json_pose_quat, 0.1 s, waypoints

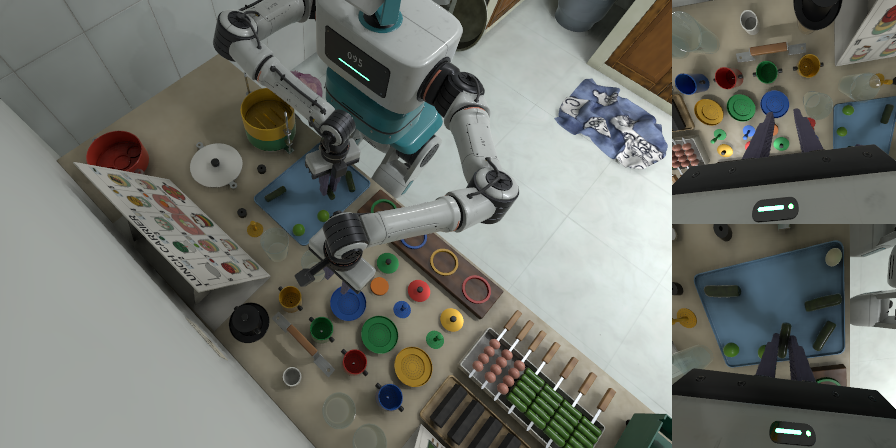R 337 99 55, 6 -3 -100, -94 33 -7, 18. L 540 320 178, 0 0 -100, 0 -100 0, 36. Base. Camera 750 466 1045, -32 -26 -91, -69 73 4
{"right": {"position": [0.337, 0.099, 0.055], "rotation": [0.019, -0.578, 0.816, -0.029], "gripper": 0.018}, "left": {"position": [0.540, 0.320, 0.178], "rotation": [0.002, 1.000, 0.000, 0.001], "gripper": 0.036}, "base": [0.000, 0.000, 0.000]}

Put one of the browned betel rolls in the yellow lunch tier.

{"right": {"position": [0.337, 0.083, 0.124], "rotation": [0.018, -0.573, 0.819, -0.029], "gripper": 0.016}, "left": {"position": [0.540, 0.319, 0.178], "rotation": [-0.003, 1.000, 0.000, 0.000]}}
